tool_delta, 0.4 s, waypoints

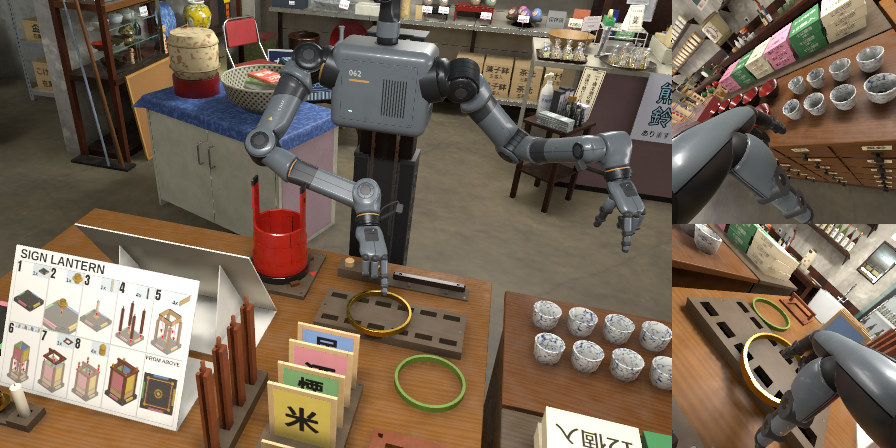R 134 861 1164, 2 99 -14, 8 -14 -99, 68, tips 17 -12 122, 29 103 125, 6 44 75, -13 40 67. L 725 728 1202, 0 100 1, -31 -1 95, 69, tips 17 12 122, 29 -103 124, 6 -43 75, -13 -40 66. Base. Camera 938, 2 51 86, 100 -4 0

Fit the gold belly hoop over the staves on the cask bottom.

R470509474502520538475t499519502i498482500m500499500r500500500 L580500498499506508471t500480502i498523501m500500500r500500500 B500500500
